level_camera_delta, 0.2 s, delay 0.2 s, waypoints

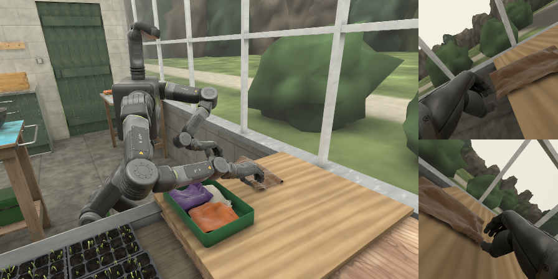R 166 552 924, 43 87 24, 77 -49 41, 19, tips 15 30 124, 21 64 126, 4 63 125, -12 64 122, -28 66 110. L 21 557 1156, 42 91 6, -75 38 -54, 18, tips 15 -30 124, 21 -63 125, 4 -63 126, -13 -64 121, -27 -66 109. Base. Camera 1379, -1 36 93, 100 4 0

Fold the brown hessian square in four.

R498484498498500503501t500500500i500500500m500501500r500500500l500500500 L495488504498502501500t500500500i500499501m500500499r500500500l499500500 B500500500
